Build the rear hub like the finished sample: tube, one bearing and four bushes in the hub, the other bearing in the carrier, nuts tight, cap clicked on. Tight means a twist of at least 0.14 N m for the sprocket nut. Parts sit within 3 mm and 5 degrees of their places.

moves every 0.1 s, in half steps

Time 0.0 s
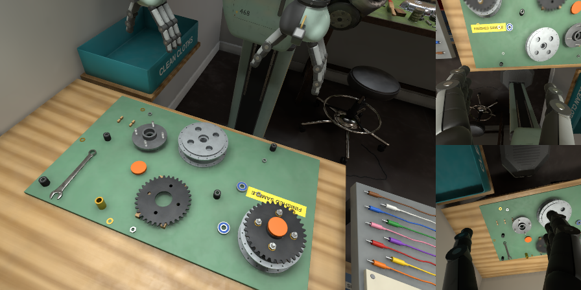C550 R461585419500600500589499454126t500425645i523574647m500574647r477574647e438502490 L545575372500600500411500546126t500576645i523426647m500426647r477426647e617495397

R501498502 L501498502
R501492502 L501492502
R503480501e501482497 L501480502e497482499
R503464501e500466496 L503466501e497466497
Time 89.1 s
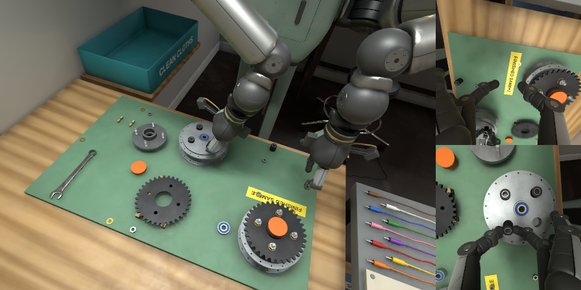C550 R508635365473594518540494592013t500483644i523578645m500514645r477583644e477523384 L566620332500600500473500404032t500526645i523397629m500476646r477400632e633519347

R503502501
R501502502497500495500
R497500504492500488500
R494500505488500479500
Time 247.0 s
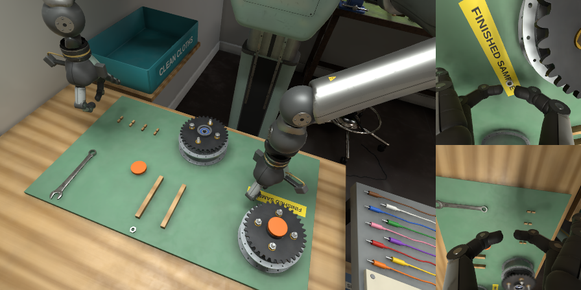C550 R425621384501600500516500599016t500482628i523602629m500516631r477600631e411525451 L543647336500600500427500432017t500518628i523399631m500484631r477398629e604533335

hold
hold
L501502502498508501500
L501506502498516501500
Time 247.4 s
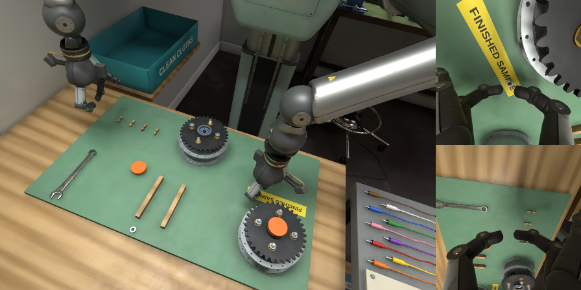C550 R425621384501600500516500599016t500482628i523602629m500516631r477600631e411525451 L543648336500600500424500435017t500518628i523399631m500484631r477398629e604533335

L500514500500522500500
L498522501500522500500
Re500500496 L499520503500514500500e496526500
L501516502e503530496
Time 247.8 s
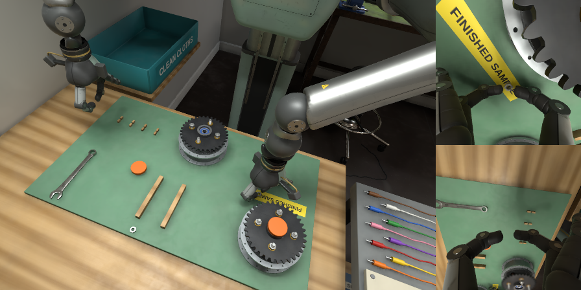C550 R425621384501600500516500599016t500482628i523602629m500516631r477600631e411525451 L542652336500600500416500445017t500518628i523399631m500484631r477398629e602535335

L504508500
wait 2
Lt500498500i500498498m500501500
Lt500495500m500505500
hold
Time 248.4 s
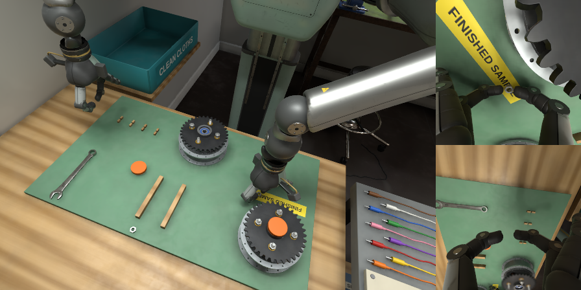C550 R425621384501600500516500599016t500482628i523602629m500516631r477600631e411525451 L543653336500600500417500445014t500517628i523399631m500485630r477398629e603537335

Lm500505500
Lt500501500i500498498m500501499
Lt500499499i500501500m500504497r500504503
Li500504503r500506505
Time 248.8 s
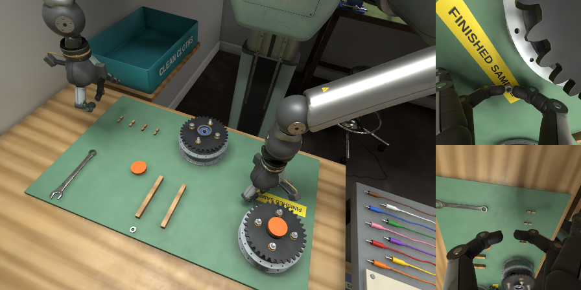C550 R425621384501600500516500599016t500482628i523602629m500516631r477600631e411525451 L543653336500600500417500445010t500515629i523400632m500488630r477399630e603537335

Lt500497498i500505504m500504498r500506505
Lt500497499i500505504r500506505
Li500505504m500503500r500506505
Lr500506505
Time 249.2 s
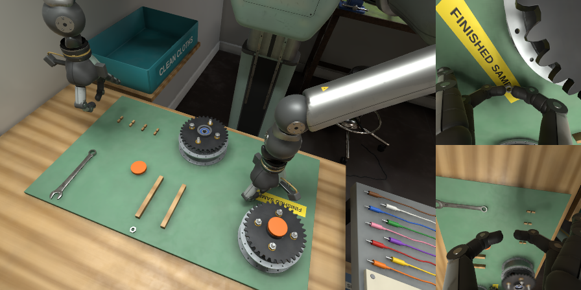C550 R425621384501600500516500599016t500482628i523602629m500516631r477600631e411525451 L543652336501600500417501445008t500514628i523404635m500489629r477403634e602537335

Li500504503m500504499r500507505
L500496500t500497499i500504503r500505504
L500488500
L501474502
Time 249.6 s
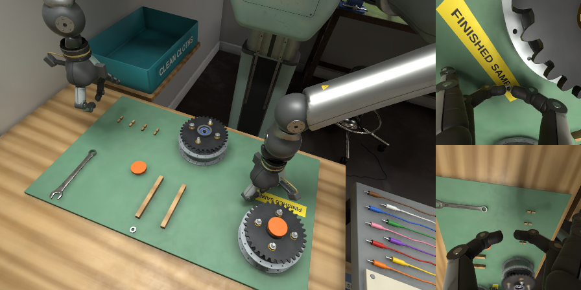C550 R425621384501600500516500599016t500482628i523602629m500516631r477600631e411525451 L543651336501600500417501445007t500514628i523408638m500489630r477407637e602536335

L502460504
L498442510498504501500
L490430520500508500500
L472436543500516500500
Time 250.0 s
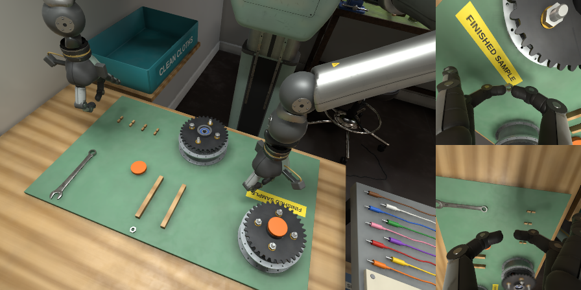C550 R425621384500600500516500599016t500482628i523602629m500516631r477600631e411525451 L541640338500600499415500448007t500514628i523409639m500489630r477409639e604529336

L455452564500522500500
L445464578500528500500
L445472583502530499500e432480511
L444476585502530499500
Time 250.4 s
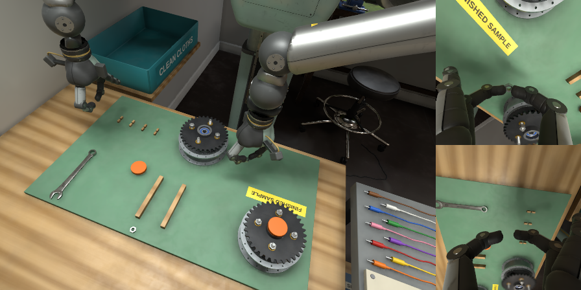C550 R425621384501600500516500599016t500482628i523602629m500516631r477600631e411525451 L530631353500600500406500465007t500514628i523410639m500489630r477409639e593524337

L442476586500532500500
L443476583500532500500
L445476583501530502500
L445476583501530502500
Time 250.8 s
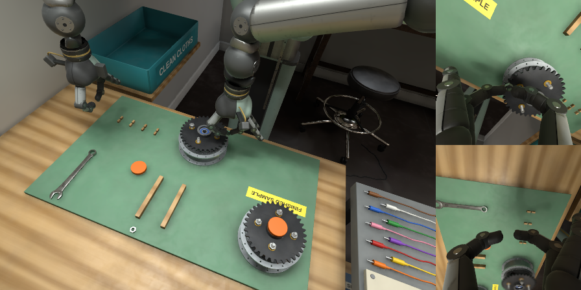C550 R425621384501600500516500599016t500482628i523602629m500516631r477600631e411525451 L517626372500600500401500488007t500514628i523410639m500489630r477409639e576522342

L449478578500528500500
L459488562500522500500
L474498542501516502500
L485508525
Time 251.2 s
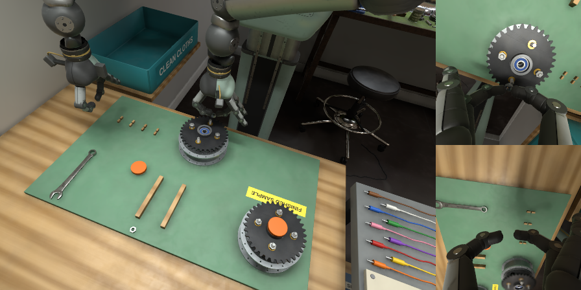C550 R425621384501600500516500599016t500482628i523602629m500516631r477600631e411525451 L508624385500600499400500505007t500514628i523410639m500489630r477409639e563521349

L495516512500504500500
L500518504500502500500
L501516502
L503508501
